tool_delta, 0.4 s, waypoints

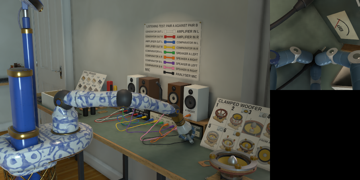R 341 633 1600, 50 82 30, 80 -29 -53, 8, tips 0 -13 133, 8 4 131, -11 8 133. Base. Camera 642, 0 20 98, 100 0 0

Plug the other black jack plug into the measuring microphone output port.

R498500459500500499492t500503497i501501501m504494496
